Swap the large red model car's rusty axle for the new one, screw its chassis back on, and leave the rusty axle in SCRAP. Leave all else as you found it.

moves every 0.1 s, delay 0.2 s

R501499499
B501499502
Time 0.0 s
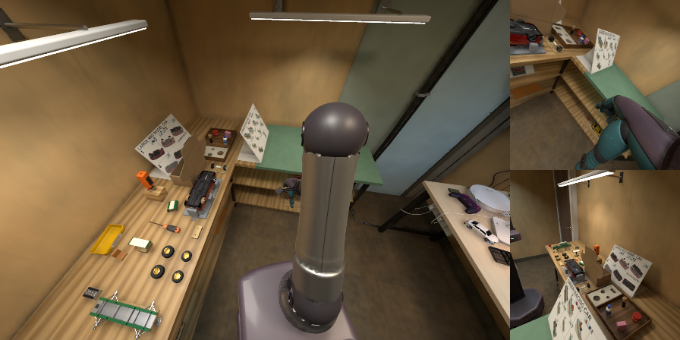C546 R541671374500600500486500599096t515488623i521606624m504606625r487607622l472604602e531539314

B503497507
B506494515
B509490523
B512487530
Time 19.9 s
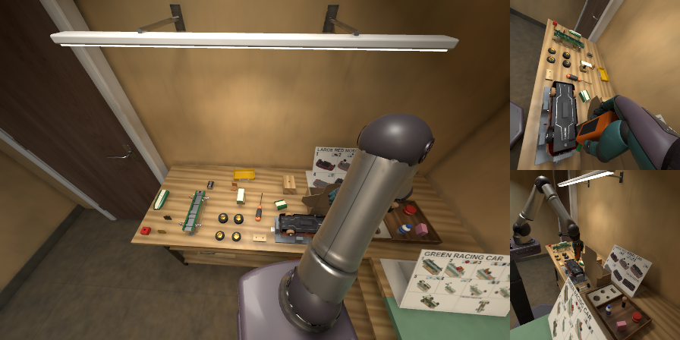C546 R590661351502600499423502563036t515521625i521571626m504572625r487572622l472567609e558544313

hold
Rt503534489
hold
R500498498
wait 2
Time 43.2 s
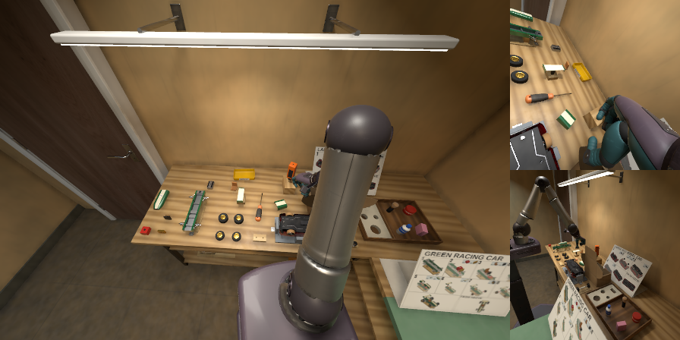C546 R554668378501600500453501588020t517523606i517571607m506544573r490540565l479539559e543542316

R517536457500523501500t500499501i499503502m500500502r500500502l500500501
R520542464500523500500t500499501
R522545472500523499500
R521543479500520499500
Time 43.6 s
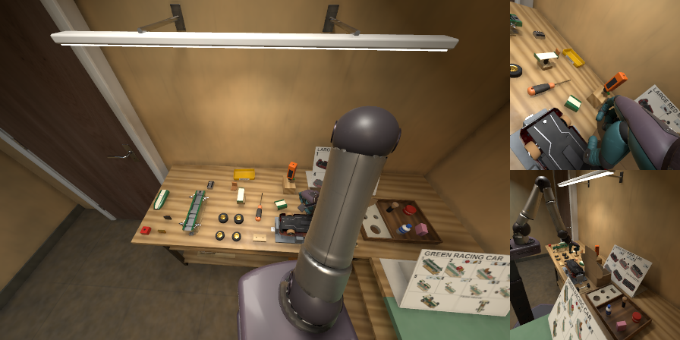C546 R559679359499600500481500598018t517523606i517569607m506544573r490540565l479539559e546542316

R517535486500516499500
R512524490500511499500
hold
hold
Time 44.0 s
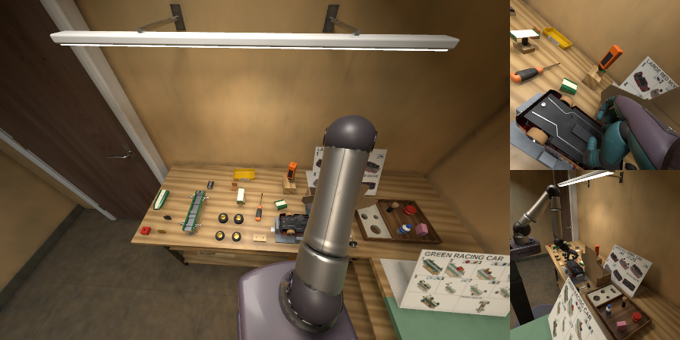C546 R565692352500600500503500600021t517522606i517572608m506544574r490540566l479539559e550554330

hold
hold
hold
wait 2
R497515499
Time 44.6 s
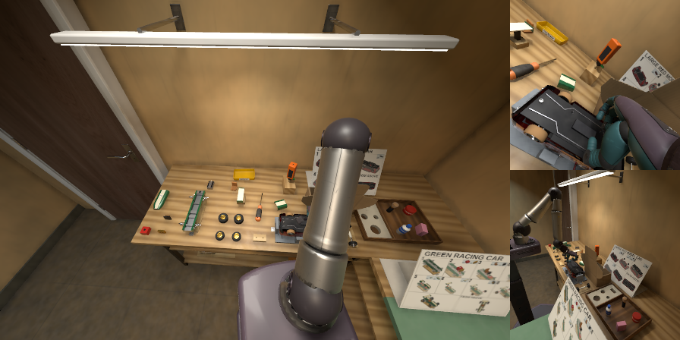C546 R566694351500600500507500600021t517522606i517572608m506544574r490540566l479539559e551557333

R495528498
R495536498
R497531499
R499520498501500500500
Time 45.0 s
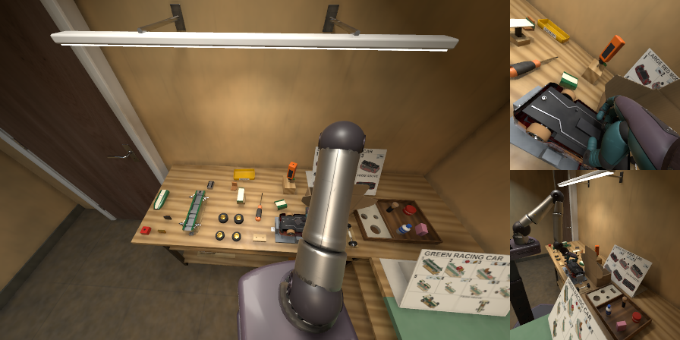C546 R565700351500600499507500600021t517522606i517572608m506544574r490540566l479539559e551561336

hold
hold
hold
hold
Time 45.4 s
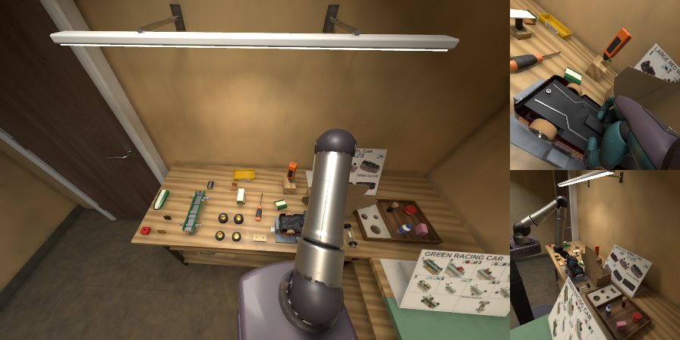C546 R565706351500600501506499600021t517522606i517572607m506544574r490540566l479539559e553571342

Rt501505500i501495500
R500500499
hold
R500500499i499502500
Rt500501500
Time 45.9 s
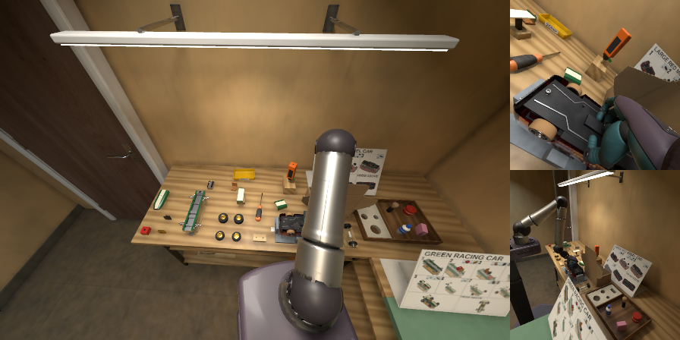C546 R565706351500600501507499600016t517525606i517569607m506544574r490540566l479539559e553571342

Rt500497500i500499500
Rt500499500i501496500m500500499r500500499
Rt500502499i501493499m500500497r500500497l500500497
Rt500505498i501493498l501500497
Rm500500497r500500497
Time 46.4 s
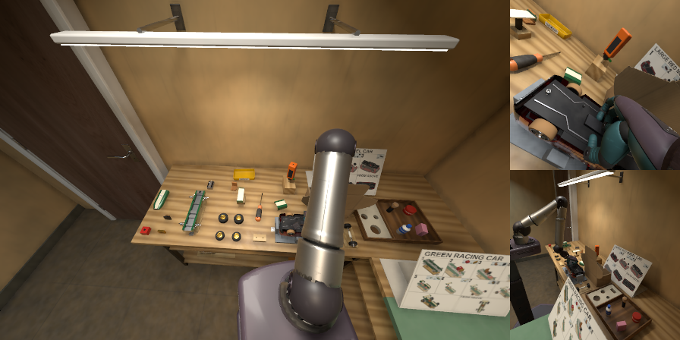C546 R565706351500600500507500600016t517525606i517569607m506544574r490540566l479539559e553571342

Rt500504499i501494499m500500497r500500497l501501498
Rm500500497l501500498
Rm500500497r500500497l500500498
Rt501503499i501494498m500500497r500500497l500500498
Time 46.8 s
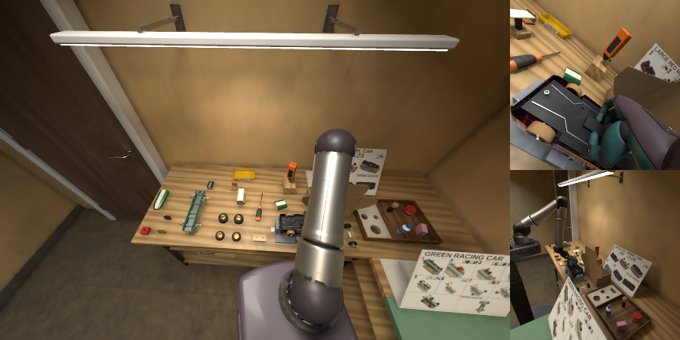C546 R565706352500600500507500600009t517530605i518565606m506544570r490540563l479540556e553571342

R500499499t501504499i501493498m500500497l500500498
Rm500500497r500501497l500501498
Rt500504499m500500497l500501498
hold
